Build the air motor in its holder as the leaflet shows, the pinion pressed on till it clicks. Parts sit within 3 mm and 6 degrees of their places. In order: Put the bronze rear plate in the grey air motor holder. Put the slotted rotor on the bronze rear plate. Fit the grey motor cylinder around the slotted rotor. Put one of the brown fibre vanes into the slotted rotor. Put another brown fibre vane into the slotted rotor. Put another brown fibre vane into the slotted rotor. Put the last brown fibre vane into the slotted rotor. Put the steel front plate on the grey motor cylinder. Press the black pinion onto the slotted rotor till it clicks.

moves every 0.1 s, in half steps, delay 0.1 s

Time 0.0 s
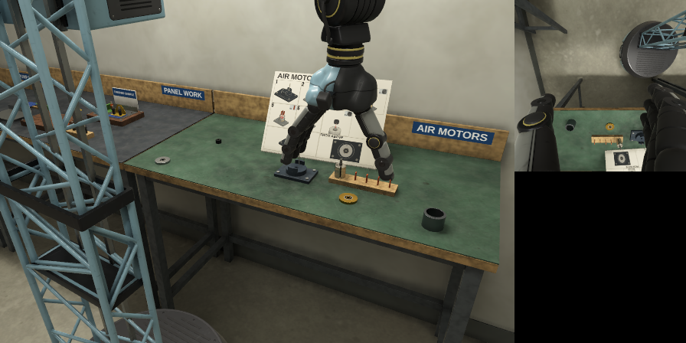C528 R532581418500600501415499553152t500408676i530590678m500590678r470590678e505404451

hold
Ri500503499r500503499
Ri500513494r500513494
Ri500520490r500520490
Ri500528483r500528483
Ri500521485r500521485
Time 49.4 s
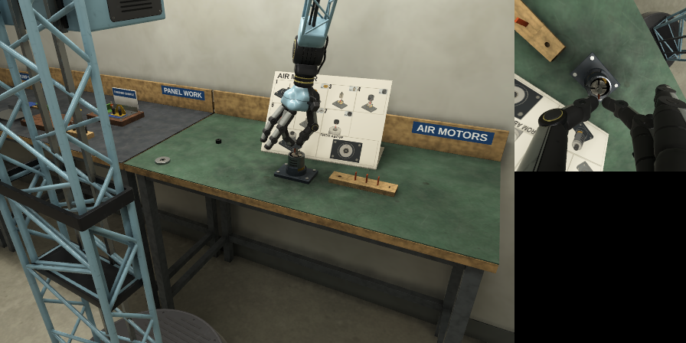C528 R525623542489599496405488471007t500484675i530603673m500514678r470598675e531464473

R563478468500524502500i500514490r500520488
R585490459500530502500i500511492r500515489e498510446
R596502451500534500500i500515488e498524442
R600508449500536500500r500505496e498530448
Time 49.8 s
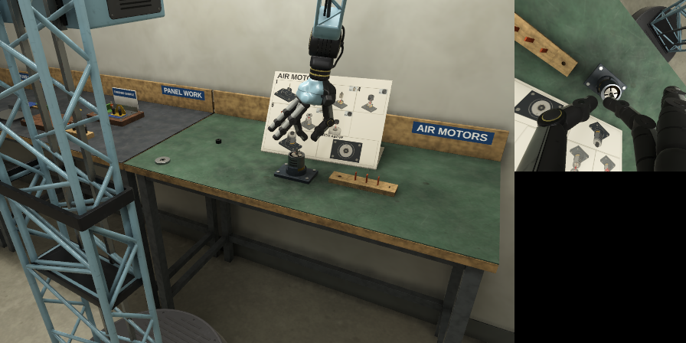C528 R535618537488599498402488485008t500483675i530612668m500515678r470616664e530461464

R600514451500536500500i500507494r500504497e497530458
R600520451500536500500e497538462
R600524451500536498500r500505496e499544472
R596528451500534498500r500505496e499548478
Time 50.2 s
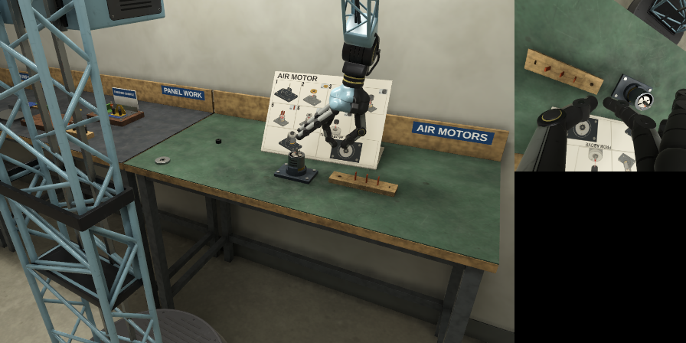C528 R559621526486599502402486515009t500483675i530624657m500515678r470620661e530469454

R587532457500532498500e500552486
R577536461500530498500
R563536470500526498500
R545536477500520498500
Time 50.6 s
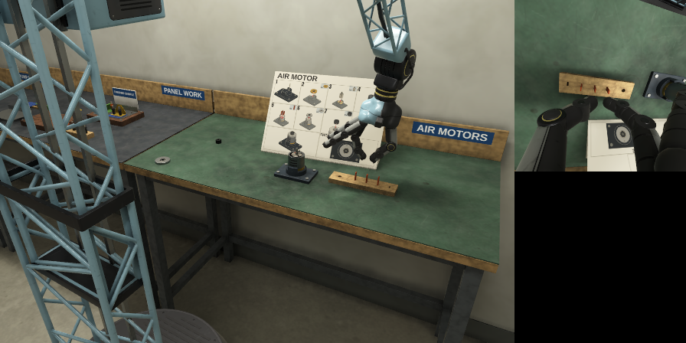C528 R579628516487599505409486539009t500483675i530624657m500515678r470624657e529481451

R524532489500512498500
R510526496
R502514500
hold
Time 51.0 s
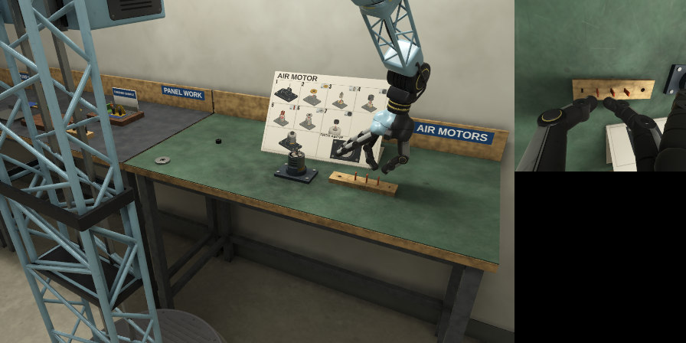C528 R586635513488599507413486548009t500483675i530624657m500515678r470625657e529489452

hold
hold
hold
R500512502
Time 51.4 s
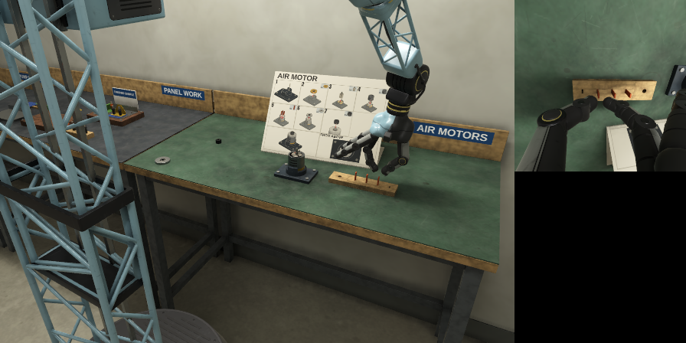C528 R586635513488599507413487548009t500483675i530624657m500515678r470625657e529489452

R500524502
R498530502
R500526502
R498520502
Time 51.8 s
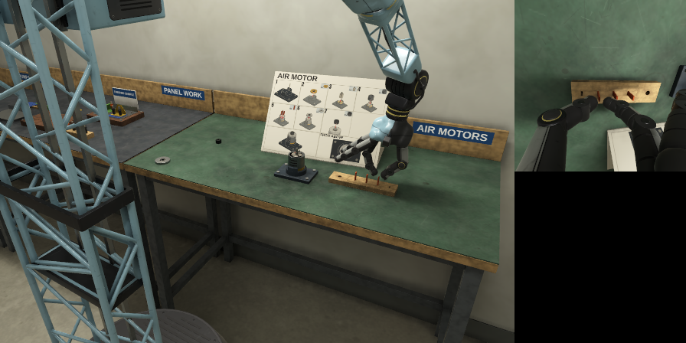C528 R586640513488599507413486548009t500483675i530624657m500515678r470625657e529493453

R500514500
hold
hold
hold
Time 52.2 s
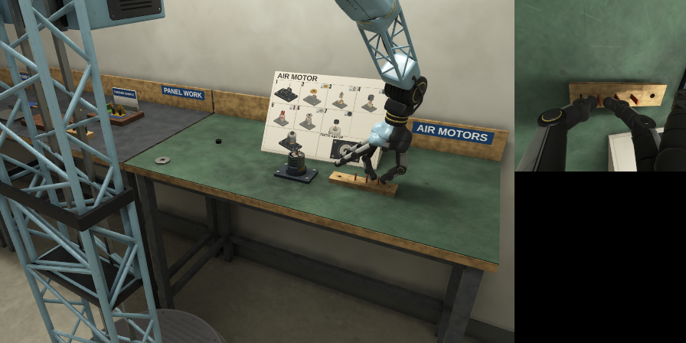C528 R586643513488599507413486548009t500483675i530624657m500515678r470625657e529495455

Rt500502500m500497500
Rt500504500m500495500
Rt500504501
Rt500504501m500495500
Rt500504500m500495500
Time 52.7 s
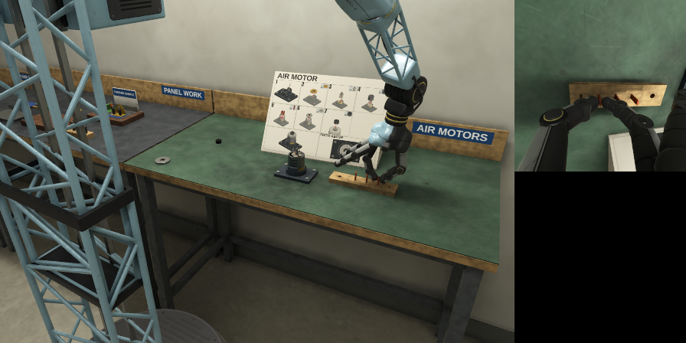C528 R586643513488599507413487548002t500486675i530624657m500511678r470625657e529495455

Rt500502499m500495498r500499501
Rt500507496i500497503m500487493r500495504
Rt500513493i500493506m500479488r500493506
Rt500514493i500491507m500479489r500493506
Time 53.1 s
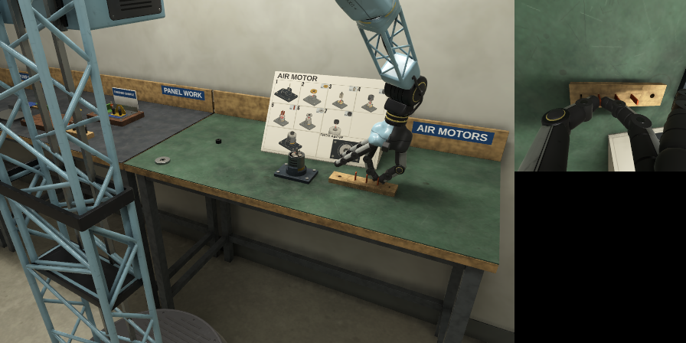C528 R586643513488599507413487548000t500487676i530624658m500509678r470623658e529495455

Rt500514494i500492506r500492506
Rt500514494i500492506m500479490r500492506
Ri500492505r500492506
Ri500492505r500492505
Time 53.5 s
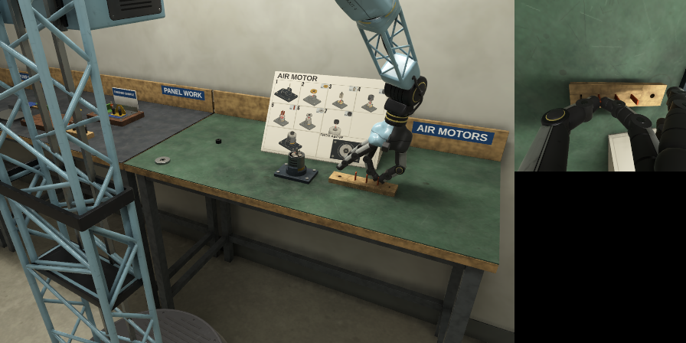C528 R586643513488599507413487548000t500488675i530615665m500508677r470615665e529495455

R500492500i500492505r500492505
R500476500i500492505e500482490
R492456504500494500500i500492504r500494503e501462484
R476440509500484500500e503444484
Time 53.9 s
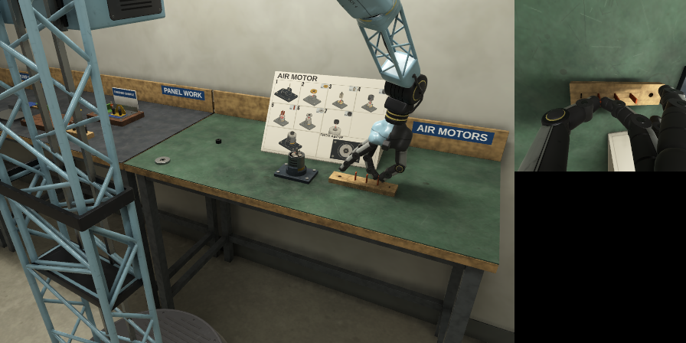C528 R586641513488599506413487548000t500488675i530604672m500509677r470605672e529493454

R455434519500474500500i500497501r500495502e502432486
R433438528500468500500i500496502r500495502e502428490
R415448533500466502500e500434498
R409456537500464502500r500496502e500440506
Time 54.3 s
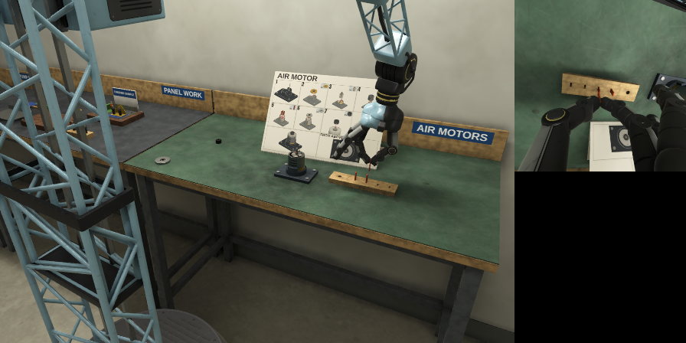C528 R576628517488599504406488532000t500488675i530597675m500509677r470598675e529479451

R405466539500464502500e500446514
R403472539500466502500e499452518
R403478539500466502500e501462526
R401484539500464502500e501468530
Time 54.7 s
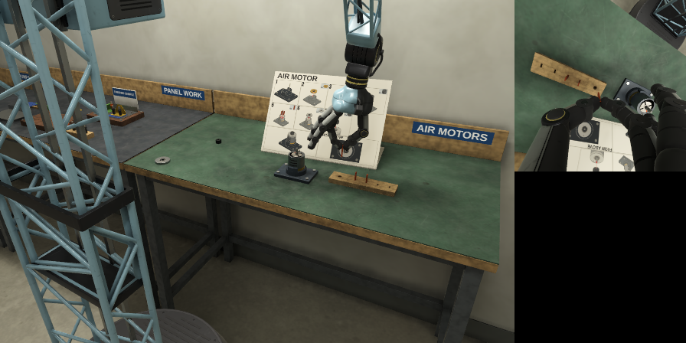C528 R556620525488599501401488506000t500488675i530595677m500509677r470595676e529466453

R405490539500466502500e501476532
R413498535500470502500e503488538
R425508530500474502500e503496534
R441518522500480502500e505510534
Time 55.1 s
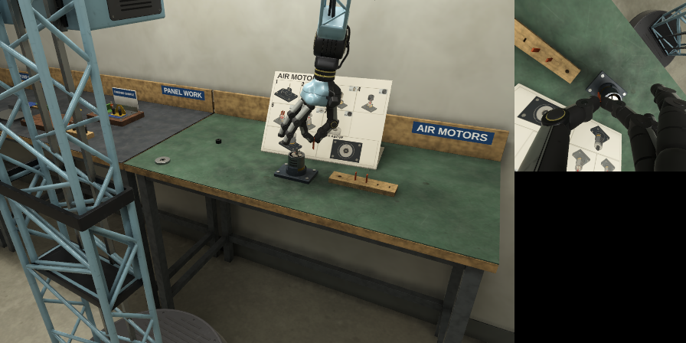C528 R535617532488599498403487481000t500488675i530595677m500509677r470594677e529460461

R463522515500486502500e505518526
R484524507e504518514
R494520502500498500500e502516506
hold
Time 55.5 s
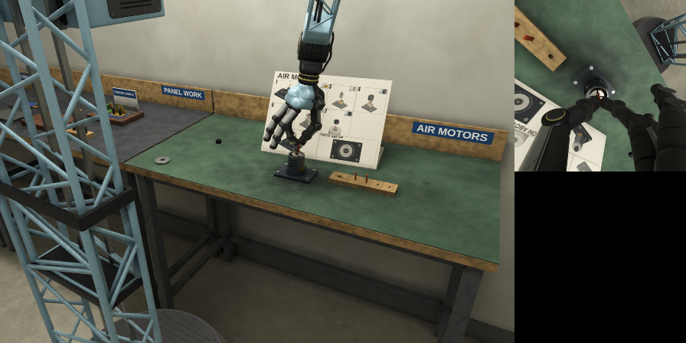C528 R527622536487599496406487470000t500488675i530595677m500509677r470594677e530463467

hold
hold
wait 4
R500502500
R500506502500502498500
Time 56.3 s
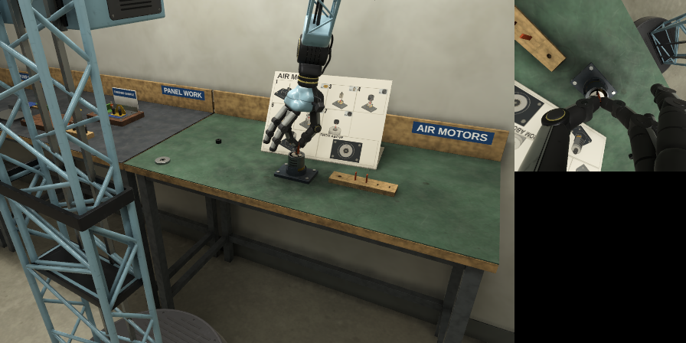C528 R526623536487599496406487470000t500488675i530595677m500509677r470594677e530463467

R500510502500502496500
R500510502
R500510500
R500510500
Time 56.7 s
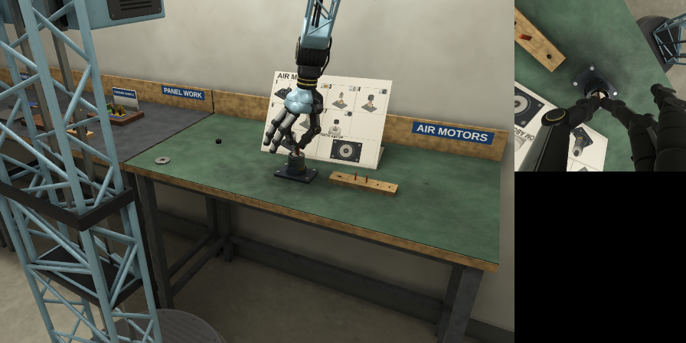C528 R527625536489599496405488471000t500488675i530595677m500509677r470594677e531464469

R500512500
R498512500
R498510500
R500510500
